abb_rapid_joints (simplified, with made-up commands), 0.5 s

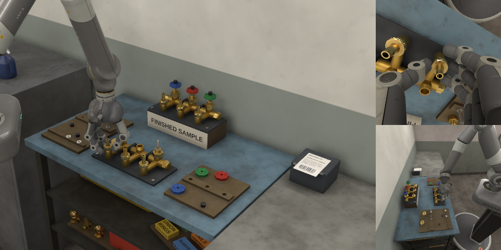R joints -15 30 10 131 -19 24 -122, 421 163 60, 0 0 -100, -89 46 0, 24, tips 0 -22 175, 30 16 176, 0 25 178, -30 14 175. Torso joints 810. Base. Camera 324 -1283 917, 22 85 -48, 97 -24 2
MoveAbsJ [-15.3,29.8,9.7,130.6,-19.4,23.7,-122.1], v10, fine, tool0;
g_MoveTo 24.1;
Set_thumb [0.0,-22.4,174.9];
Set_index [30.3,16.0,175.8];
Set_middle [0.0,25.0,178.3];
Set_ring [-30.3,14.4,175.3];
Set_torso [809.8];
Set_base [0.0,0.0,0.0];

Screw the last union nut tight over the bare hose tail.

MoveAbsJ [-28.9,29.3,-5.1,131.0,1.1,23.3,-78.1], v150, fine, tool0;
g_MoveTo 9.5;
Set_thumb [0.0,-10.1,170.9];
Set_index [30.3,14.6,175.2];
Set_middle [0.0,11.2,174.4];
Set_ring [-30.3,13.9,175.0];
Set_base [-0.2,0.0,0.0];
